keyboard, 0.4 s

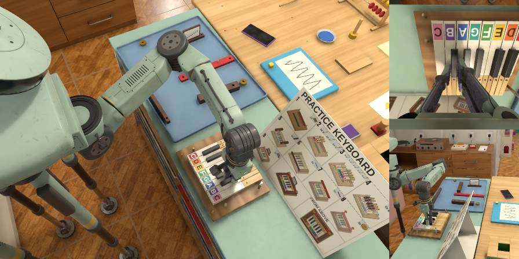R 119 941 383, 0 100 0, -46 0 89, 14. Base. Camera 1012, 0 86 51, 100 0 0

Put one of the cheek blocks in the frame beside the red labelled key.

> a4 r29 w49 z28
